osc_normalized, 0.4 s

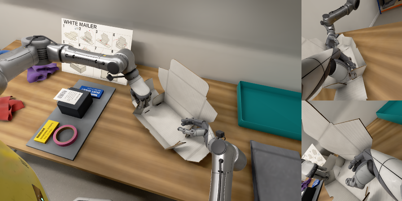R 638 -30 90, -42 86 -28, 89 34 -29, 30, tips 15 27 135, 25 73 135, 7 73 135, -11 44 71. L 579 186 74, 7 3 -100, -6 100 3, 0, tips 17 -44 134, 29 -57 135, 8 -57 135, -11 -44 67. Base. Camera 233 -254 754, 45 48 -76, 75 -66 3

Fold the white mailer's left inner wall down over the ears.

[0.000, 0.000, 0.000, 0.000, 0.000, 0.000, 0.41, 0.000, 0.000, 0.000, 0.000, 0.000, 0.000, 0.000, 0.000, 0.000, 0.000, 0.000, 0.000, 0.139, -0.048, -0.071, -0.001, 0.109, 0.002, 1.00, 0.001, 0.000, 0.000, 0.000, 0.000, 0.000, 0.000, 0.000, 0.000, 0.000, -0.006, -0.017, 0.000, 0.000, 0.000]
